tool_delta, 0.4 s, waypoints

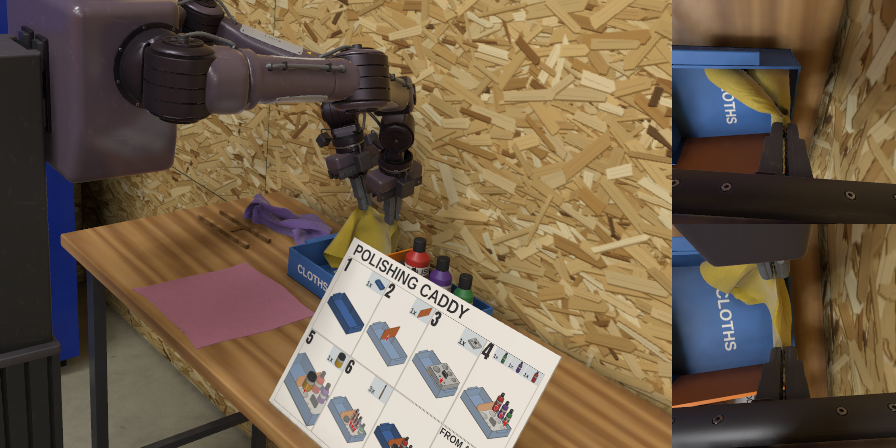R 173 697 1698, 7 97 25, 79 -20 58, 2. L 120 698 1768, 33 94 -12, 79 -21 58, 2. Base. Camera 846, 3 39 92, 100 -8 0

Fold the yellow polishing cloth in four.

R504503467500500500498 L489502468500500500498 B500500500
